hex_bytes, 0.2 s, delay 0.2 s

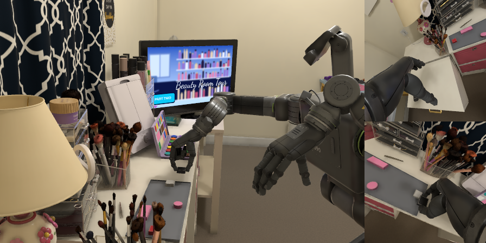R 9 503 1176, -2 98 -21, -99 0 11, 15, tips 15 26 124, 15 66 125, 6 44 65, -10 41 58, -21 41 53. L 226 341 725, 0 100 0, 97 0 24, 96, tips 15 12 123, 21 -106 124, 4 -106 125, -13 -107 122, -28 -104 102. Camera 568, 1 28 96, 100 -3 0

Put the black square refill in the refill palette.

5B384A7858058027E5FF88008008008008008008008008008008008008008008008048007FF800800800000800800800800800800800800800800800800800800800
